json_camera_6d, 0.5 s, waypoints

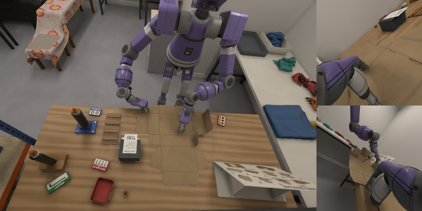R -80 34 1061, 36 64 68, 86 5 -51, 0, tips 21 44 80, 18 48 125, 6 43 75, -10 40 66. L 153 124 1024, -12 53 84, 20 -82 54, 96, tips 15 12 123, 21 -104 125, 4 -107 125, -12 -107 122. Base. Camera 937, 12 -53 -84
{"right": {"position": [-0.080, 0.034, 1.061], "rotation": [0.363, -0.765, 0.532, 0.859, 0.055, -0.509], "gripper": 0.000, "thumb": [0.021, 0.044, 0.080], "index": [0.018, 0.048, 0.125], "middle": [0.006, 0.043, 0.075], "ring": [-0.010, 0.040, 0.066]}, "left": {"position": [0.153, 0.124, 1.024], "rotation": [-0.973, -0.232, 0.008, 0.200, -0.818, 0.539], "gripper": 0.096, "thumb": [0.015, 0.012, 0.123], "index": [0.021, -0.104, 0.125], "middle": [0.004, -0.107, 0.125], "ring": [-0.012, -0.107, 0.122]}, "base": [0.000, 0.000, 0.000]}

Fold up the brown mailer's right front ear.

{"right": {"position": [-0.078, 0.040, 1.071], "rotation": [0.364, -0.765, 0.532, 0.860, 0.057, -0.507], "gripper": 0.000, "thumb": [0.021, 0.045, 0.081], "index": [0.018, 0.048, 0.125], "middle": [0.006, 0.043, 0.075], "ring": [-0.010, 0.040, 0.066]}, "left": {"position": [0.150, 0.134, 1.056], "rotation": [-0.974, -0.228, 0.014, 0.194, -0.793, 0.577], "gripper": 0.096, "thumb": [0.015, 0.012, 0.123], "index": [0.021, -0.105, 0.124], "middle": [0.004, -0.107, 0.125], "ring": [-0.012, -0.106, 0.122]}, "base": [0.000, 0.000, 0.000]}
